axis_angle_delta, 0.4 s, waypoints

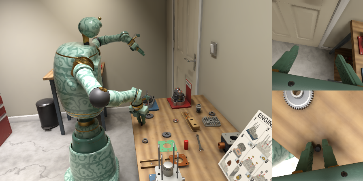R 393 -263 26, 16 22 -96, 80 -60 0, 20. L 482 413 306, 70 -3 -72, -4 -100 -1, 79. Base. Camera 316 -1413 691, 4 93 -37, 100 -7 -6

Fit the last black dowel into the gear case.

right position: 0.1 0.0 1.4; rotation: 0.01 0.10 -0.99 0.5; gripper: 0.0
left position: 0.0 0.0 0.0
base: 0.0 0.0 0.0
